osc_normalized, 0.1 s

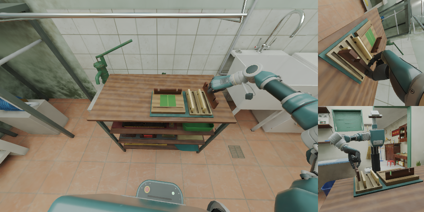R 656 -268 129, 45 3 -89, -9 100 -2, 0, tips 21 36 126, 23 58 123, 5 34 76, -9 33 68, -19 34 61. Base. Camera 129 4 595, 62 7 -78, 12 -99 0

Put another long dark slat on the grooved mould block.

[0.000, 0.000, 0.000, 0.000, 0.000, 0.000, 1.00, 0.000, 0.000, 0.000, 0.000, 0.000, 0.000, 0.000, 0.000, 0.000, 0.000, 0.000, 0.000, 0.000, 0.000, 0.000, 0.000, 0.000, 0.000]
